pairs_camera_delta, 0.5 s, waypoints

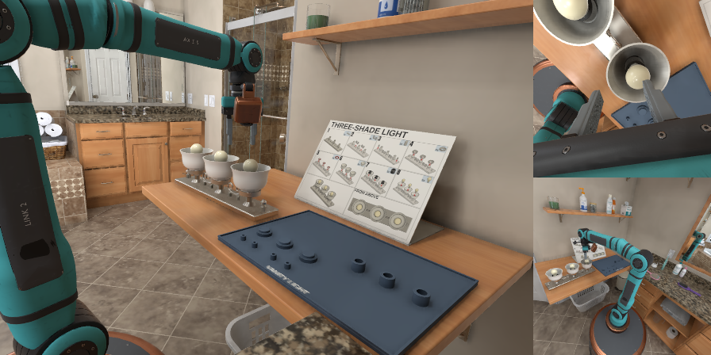R -73 -107 928, -4 96 26, 97 -2 25, 55. Base. Camera 1156, 5 -96 -26

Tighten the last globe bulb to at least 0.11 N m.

position x=-98 y=-71 z=-4 rotation rx=+0.0 ry=-0.1 rz=+0.0 grip=+15 | base forward=+0 left=+0 turn_left=+0.0
